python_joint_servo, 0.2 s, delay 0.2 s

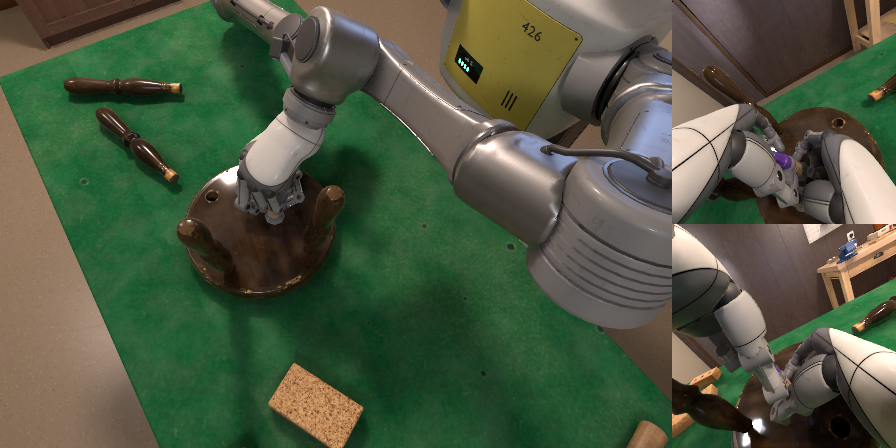R joints 62 49 -52 131 -156 73 -42, 574 13 57, 36 81 -47, 91 -41 0, 6, tips 17 36 122, 18 66 124, 7 49 68, -11 47 60. L joints 107 43 -88 126 72 -90 122, 571 10 87, 0 0 -100, -96 -28 0, 15, tips 16 -30 122, 18 -74 123, 7 -47 71, -11 -45 66. Torso joints 579. Camera 698 327 640, -29 -37 -88, -83 56 4
right.servo_j([1.077, 0.849, -0.907, 2.295, -2.729, 1.279, -0.726])
right.gripper.move(0.006)
right.move_thumb(0.017, 0.036, 0.122)
right.move_index(0.018, 0.066, 0.124)
right.move_middle(0.007, 0.049, 0.068)
right.move_ring(-0.011, 0.047, 0.060)
left.servo_j([1.868, 0.754, -1.541, 2.196, 1.255, -1.571, 2.127])
left.gripper.move(0.015)
left.move_thumb(0.016, -0.030, 0.122)
left.move_index(0.018, -0.074, 0.123)
left.move_middle(0.007, -0.047, 0.071)
left.move_ring(-0.011, -0.045, 0.066)
torso.move(0.579)

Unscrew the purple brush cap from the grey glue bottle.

right.servo_j([1.079, 0.849, -0.907, 2.295, -2.727, 1.280, -0.728])
right.gripper.move(0.000)
right.move_thumb(0.022, 0.066, 0.107)
right.move_index(0.025, 0.037, 0.104)
left.servo_j([1.853, 0.799, -1.553, 2.227, 1.187, -1.469, 1.979])
left.gripper.move(0.014)
left.move_thumb(0.016, -0.029, 0.122)
left.move_index(0.018, -0.073, 0.123)
left.move_middle(0.006, -0.047, 0.087)
left.move_ring(-0.011, -0.043, 0.072)
